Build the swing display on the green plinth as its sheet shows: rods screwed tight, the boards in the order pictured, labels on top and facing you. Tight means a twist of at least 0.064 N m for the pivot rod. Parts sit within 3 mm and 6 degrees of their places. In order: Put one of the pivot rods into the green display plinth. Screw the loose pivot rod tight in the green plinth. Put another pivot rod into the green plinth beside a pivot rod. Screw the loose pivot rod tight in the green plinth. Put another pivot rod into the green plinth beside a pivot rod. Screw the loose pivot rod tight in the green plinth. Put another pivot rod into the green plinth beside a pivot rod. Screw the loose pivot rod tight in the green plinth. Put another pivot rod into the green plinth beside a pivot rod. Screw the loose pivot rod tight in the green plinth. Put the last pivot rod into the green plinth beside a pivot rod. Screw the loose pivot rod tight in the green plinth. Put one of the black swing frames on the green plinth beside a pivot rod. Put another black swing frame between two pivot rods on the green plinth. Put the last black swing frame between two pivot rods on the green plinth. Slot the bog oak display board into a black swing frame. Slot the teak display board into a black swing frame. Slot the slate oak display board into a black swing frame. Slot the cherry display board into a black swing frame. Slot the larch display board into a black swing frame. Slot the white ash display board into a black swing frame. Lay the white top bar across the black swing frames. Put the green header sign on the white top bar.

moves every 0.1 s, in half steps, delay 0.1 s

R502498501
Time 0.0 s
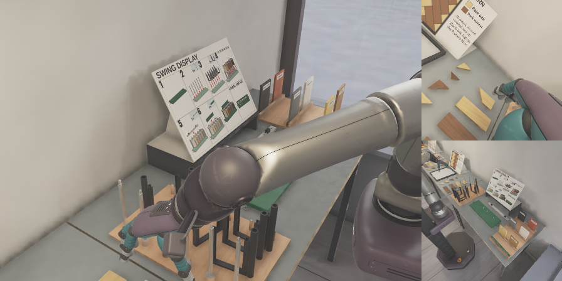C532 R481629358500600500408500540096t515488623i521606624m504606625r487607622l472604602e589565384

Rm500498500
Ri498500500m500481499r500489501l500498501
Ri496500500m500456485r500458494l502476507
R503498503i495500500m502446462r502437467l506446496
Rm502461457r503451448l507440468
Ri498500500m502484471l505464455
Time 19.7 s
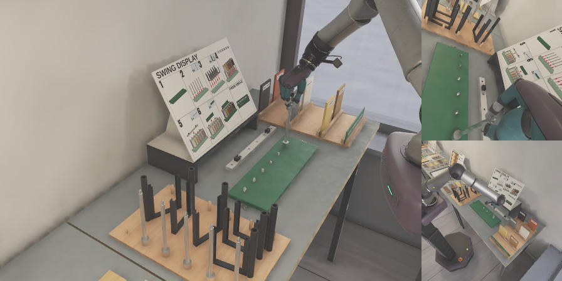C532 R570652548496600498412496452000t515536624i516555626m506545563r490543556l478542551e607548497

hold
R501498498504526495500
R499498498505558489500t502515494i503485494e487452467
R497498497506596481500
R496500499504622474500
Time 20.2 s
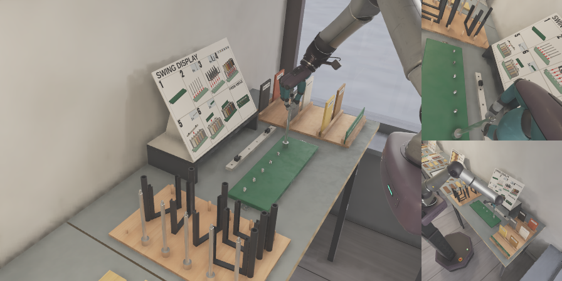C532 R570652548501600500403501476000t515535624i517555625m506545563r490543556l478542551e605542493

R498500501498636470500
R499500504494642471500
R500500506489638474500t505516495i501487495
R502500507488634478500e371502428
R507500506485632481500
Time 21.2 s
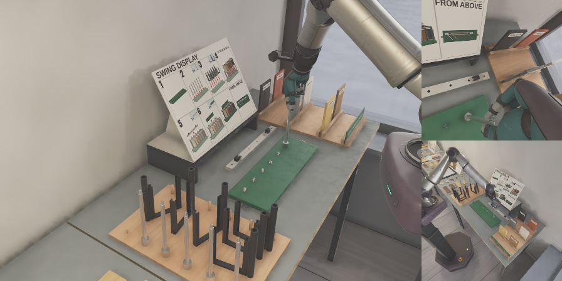C532 R571652549495595470513531594000t515534624i517554625m506545563r490543556l478542551e562545465

R513500491499650498500e406612451
R511500491498650499500t505518494i501489496e430606469
R510500488498650499500e452598488
R508500488498650499500
R504500487498650499500
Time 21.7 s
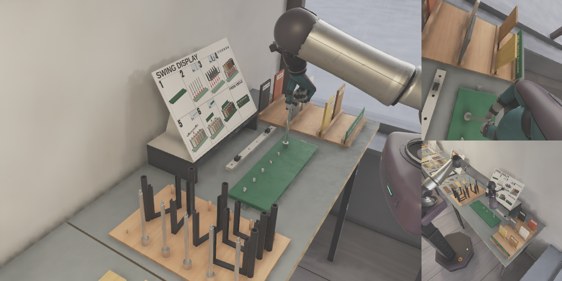C532 R571652548471595489588531535001t516534625i516554625m506545563r490543556l478542551e547566459

R504500487500650500500
R502500488500648500500e510542543
R499500489499648502500e517532547
R497500491499636502500e521522548
R496500493499620502500e523510542
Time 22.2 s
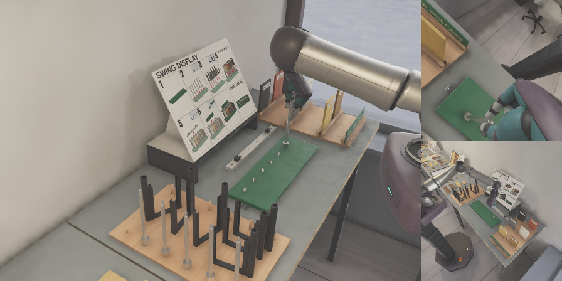C532 R571652547476595520575531442001t516534625i516554625m506545563r490543556l478542551e549574466

R497500495499586502500
hold
R501500498499520502500
hold
hold
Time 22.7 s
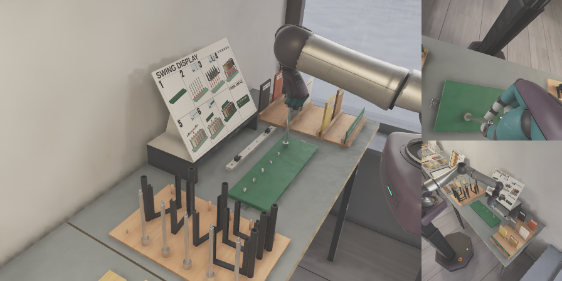C532 R571652547485595527548531418001t516534625i516554625m506545563r490543556l478542551e551575470

hold
Rt502513496i501492497
Rt501504499i501498499
Rt500499500i500501500
Rt500497500i499503500
Rt501495500i499507500m500500501
Rt500491500i498513500m500500502r500499502l500500503
Rt500496500i499511500m500499507r500498506l500499503
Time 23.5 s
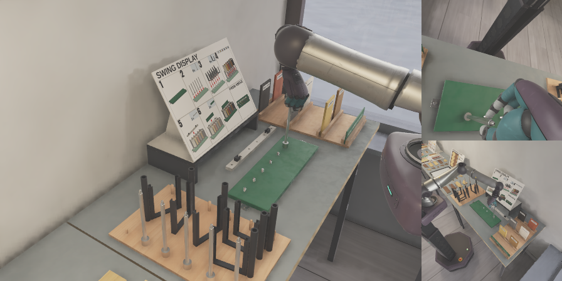C532 R571652547485595527548531418011t516527625i515562625m506545564r490543557l478542552e551575470

Ri499505500m500499504r500499504l501498506
R502498499500494500500m500499506r500497504l500499503
R504496499500470500500i500499500m500500505r500498504l500500503
R504494499500438500500m500500505l500500502e487498480
R506494502500400500500
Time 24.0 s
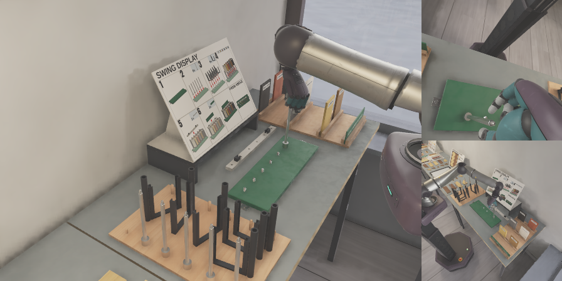C532 R571652547481595524559531425014t516526625i515567625m507543573r490539564l478540558e551574469

R507496504500374500500r500501501e477490458
R507498506500358500500r500501501l500499501e480480456
R504498507500354500500r500501501e484470456
R502498509500352500500
R500498508502350501500r500500501l501500501
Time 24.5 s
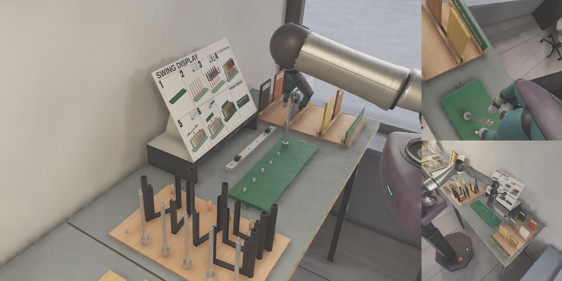C532 R571652548469595498595532504014t516526625i515567625m507543574r490540566l478539559e547569461

R500498508502350499500e515432484
R498498506502350499500e530422497
R494498505502350499500
R493498504502350501500
R493496504502350501500
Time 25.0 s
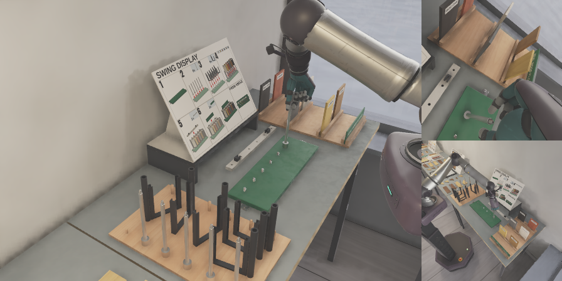C532 R571652548486595471543532585014t516526625i515567625m507543574r490540566l479539560e555553462

R491496502502352501500e606408559
R492496500502352501500e612426565
R490496497502350501500e612444565
R491496495503350503500e606462565
R492494493501350502500
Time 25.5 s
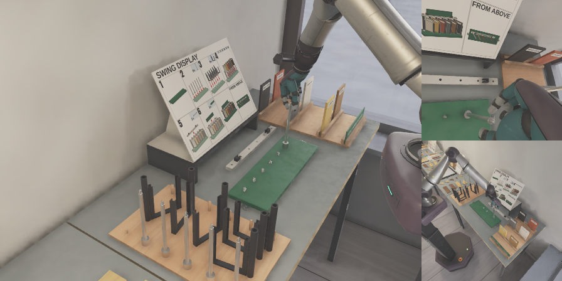C532 R570652548518595474448532579014t516526625i515567625m507543574r490540566l479539560e577538474

R494496492501350502500
R497496491501350502500
R500498487499350502500
R502498488499350502500e536524540
R504498487500350500500e521528533
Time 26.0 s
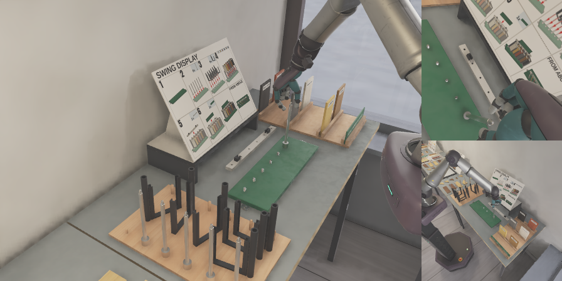C532 R570652548531595503405532493014t516526625i515567625m507543574r490540566l479539560e590539484

R508498488500350500500t499502499i500499500e512530529
R510498488500352500500t500506498i501496499r500500499l500500499e505528525
R511498491498356499500t499505500i500496500r499500500e499524518
R509498492498372499500r499500500
R508498494498396499500t500502501i500497501
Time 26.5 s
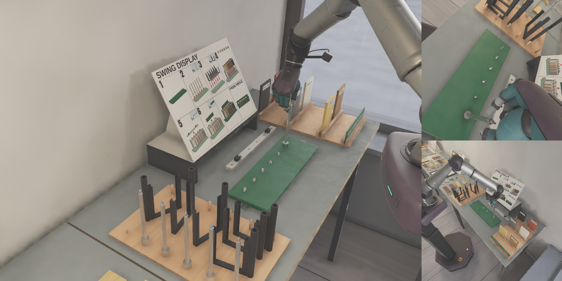C532 R570652547514595528458532415007t515531624i515564625m507543574r490540566l479539559e591544489

R506500495498434499500t500504500i500496500
R503498497500474500500t500505500i500495500r501500500l500500501
R501498498500520500500t500505500i501494500
R498498499500560500500t500499500i501495500
R496498501500600500500t500502499i500498499
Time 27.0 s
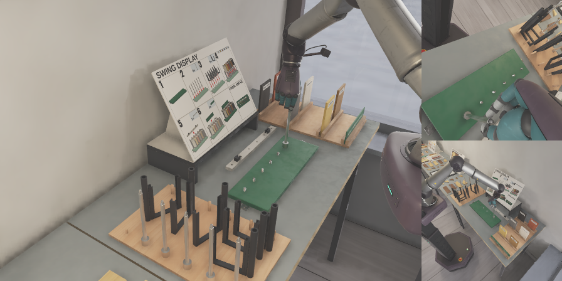C532 R570652547509595530472531409002t515534625i516558626m507544574r490540566l478539560e591544489

R495498503500626500500t501509497i501494497r500500499l500500499e501486490
R494498507500642500500t502516495i502489495m500500497r500500497l501500497
R496498507500648500500t503518494i503485494
R496498507501650502500m500500497r500500497l501501497
R500498508501650502500i502486495m500500497r500500497e479472465
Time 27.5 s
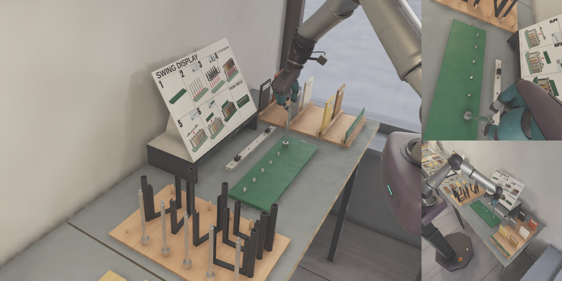C532 R570652548530595509410532471000t514536624i517556625m507544571r491540563l479540557e591541486

R502498507502648501500m500500497l500500498
R504498507500648500500m500500497r500500497l500500498
R506498508500648500500
R508498507502650501500t504517494m500500497r500500497l500501498
R511498505502650499500e406514437
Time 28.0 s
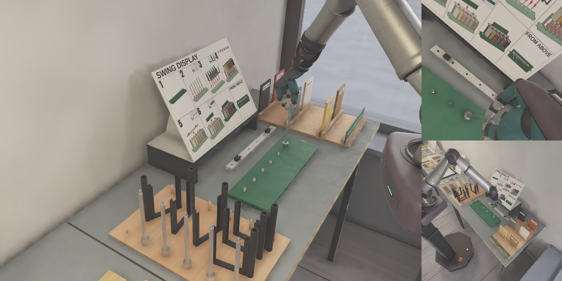C532 R570652549523595478430531565000t514536624i517556625m507544566r491540559l479540554e582537477

R512500502501650498500t505517494i501487495m500500497r499501498l500501498e387536431
R512500502501648498500e377558428
R513500500500648500500e379578429
R514500496501650498500t504516494m500501499r500502499l500501499
R512500495501650498500
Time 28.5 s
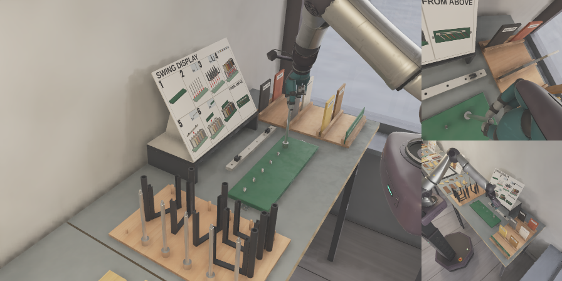C532 R571652549492595470522531592000t516535624i516556625m507544563r490541557l478542552e559548464

R511500493501650498500
R511500491501650498500e442600478
R509500490500650500500e460592494
R507500490498650499500e478580512
R505500489498650499500e494564527
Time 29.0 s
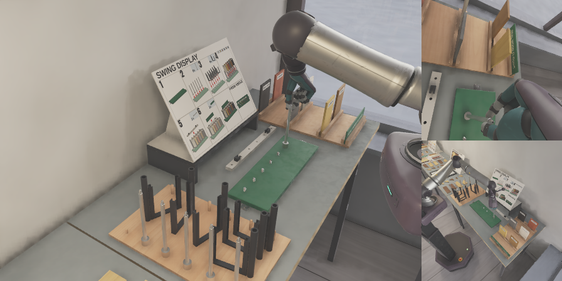C532 R571652548470595493591531527000t515535624i516556625m507545563r490542556l478542551e547567459

R503500489498650499500e507548540
R502500488498650501500e515536546
R499500489498646501500
R498500491498630501500
R498498493498606501500
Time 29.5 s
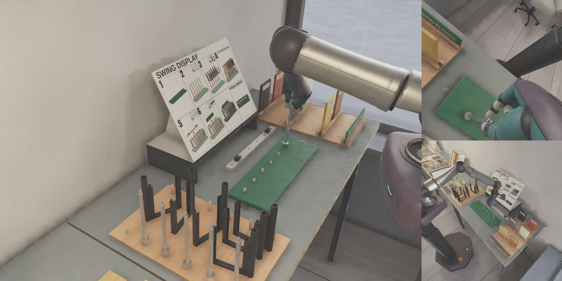C532 R571652547478595522570531436000t515535624i516556625m507545563r490542556l478542551e549575467

R500498494498568501500
hold
hold
hold
hold
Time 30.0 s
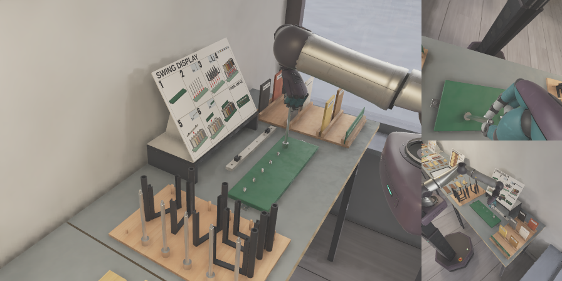C532 R571652547486595527548530418000t515535624i516556625m507545563r490542556l478542551e551575470

Rt503512496i502492497
Rt501504499i501498499
Rt500499500i500501500
Rt500497500i499503500
Rt500495500i498506500m500500501
Rt501493499i499509500m500501504r500498503l500500503
Rt500495500m500500505r500498506l501498505
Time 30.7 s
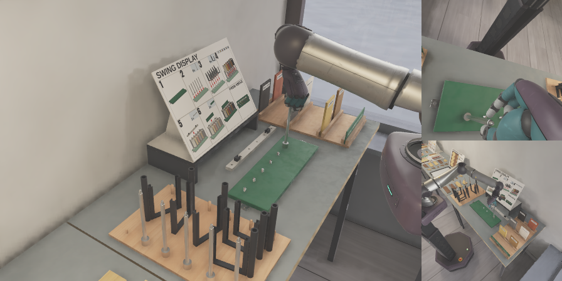C532 R571652547485595527548531418010t515529624i515562625m507545565r490542557l478542552e551575470

Rt500498500m500499507l501497506
R502498499502494501500r500500502
R504500501502468501500r500500502l500500502e493502489
R506500502500438500500m499500502r500499503l500500502
R508500502500400500500m499500502r500500502e482496470
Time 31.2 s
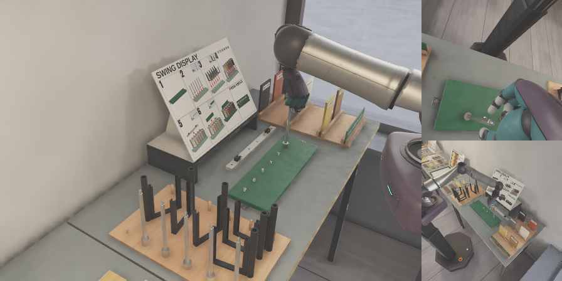C532 R571652547481595525559531425013t515527624i515566625m507544572r490540563l479540558e550575469

R507498504500374500500r500500502e478490460
R505498506500358500500m500500502r500500502e478482454
R504498507500354500500
R502498507500352500500
R502498509501350498500e502446471
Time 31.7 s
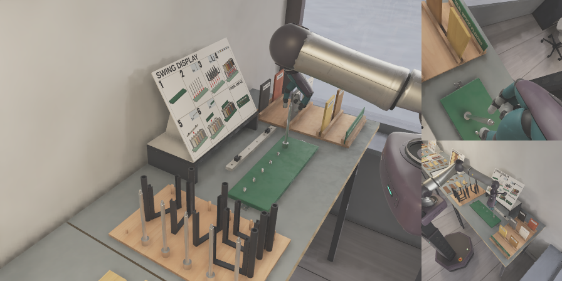C532 R571652548468595498595532504013t515527624i516566625m506544574r490540566l479539559e547570461

R500498508502350499500e513436483
R496498507502350499500e528424496
R494498505502350501500e550408515
R493498504502350501500
R493496502502352501500
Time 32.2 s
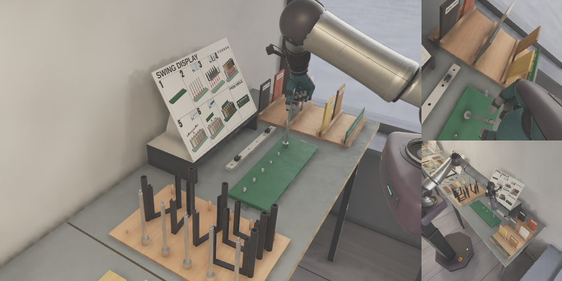C532 R571652548486595471542532585013t515527624i516566625m506544574r490540566l479539559e554554462

R491496502502352501500
R492496500504350501500e614422565
R492496498504350501500
R491494495504350501500
R492494493502350501500
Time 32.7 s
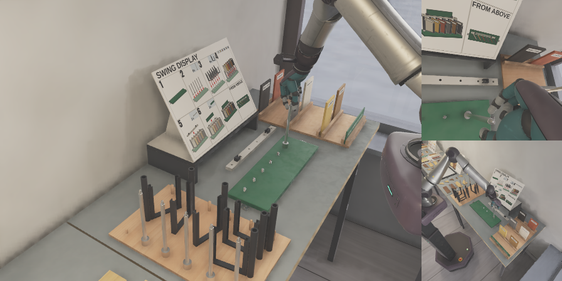C532 R570652549518595474448532579013t515527624i516566625m506544574r490540566l479539559e576538474

R494496492501350502500
R497496491499350502500e562510552
R500498487499350502500e547518545
R502498486499350502500e530526540
R504498487500350500500
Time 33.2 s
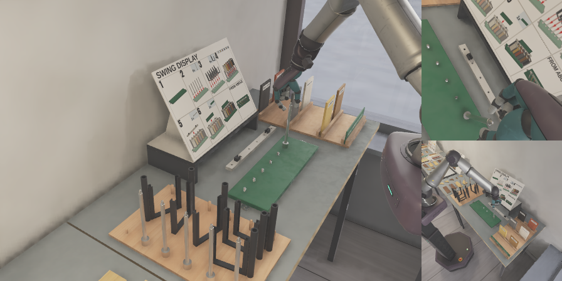C532 R570652548531595503405531493013t515527624i516566625m506544574r490540566l479539559e589539484

R508498488500350500500t500501500
R509498490500352500500t500505499i500497499m500500499r500501499
R511500491498356499500t500505500i499497500m500500501r500501500
R511500493498372499500m500500501
R508498494498396499500t500503501
